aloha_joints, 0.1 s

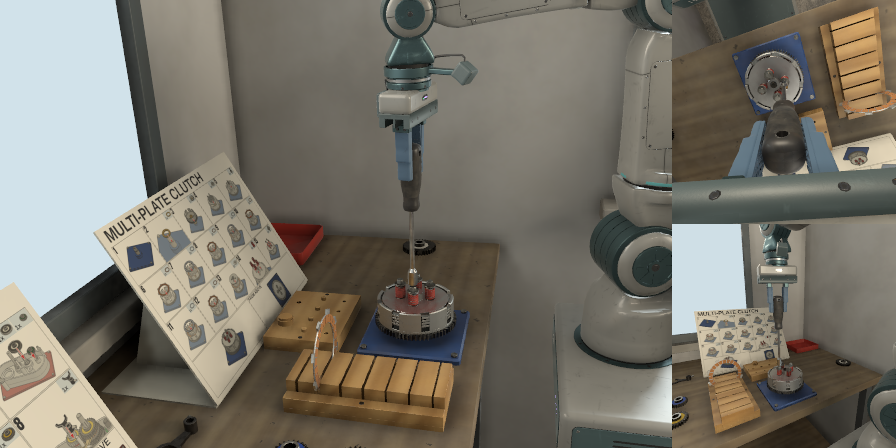R joints -17 -6 -2 103 -1 83 -152, 397 91 1116, 0 -1 -100, 22 98 -1, 31. Torso joints 413. Base. Camera 230 1056 1402, 27 -90 -35, -96 -26 -6
[-0.304, -0.104, -0.032, 1.797, -0.011, 1.454, -2.646, 0.29, 0.413, 0.000, 0.000, 0.000]

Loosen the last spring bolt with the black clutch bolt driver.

[-0.302, -0.104, -0.030, 1.780, -0.010, 1.471, -2.611, 0.00, 0.413, 0.000, 0.000, 0.000]
